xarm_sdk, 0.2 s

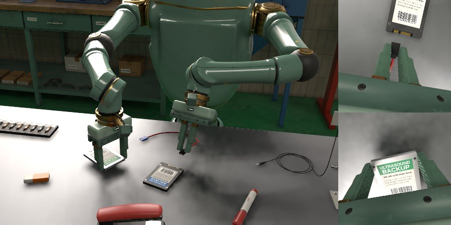R 667 -143 27, 0 0 -100, 85 -52 0, 69. L 593 41 50, 45 -13 -88, -26 -96 0, 13. Camera 1429 174 595, -87 -18 -46, -22 98 2
right.set_servo_cartesian([666.7, -142.8, 26.6, 179.9, 0.2, 58.6])
right.set_gripper_position(532)
left.set_servo_cartesian([592.9, 41.2, 50.3, 179.8, -27.8, -15.2])
left.set_gripper_position(98)

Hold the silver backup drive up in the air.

right.set_servo_cartesian([663.7, -136.8, 44.9, 180.0, 0.2, 55.1])
right.set_gripper_position(456)
left.set_servo_cartesian([589.7, 40.1, 51.1, 179.8, -27.8, -14.9])
left.set_gripper_position(0)
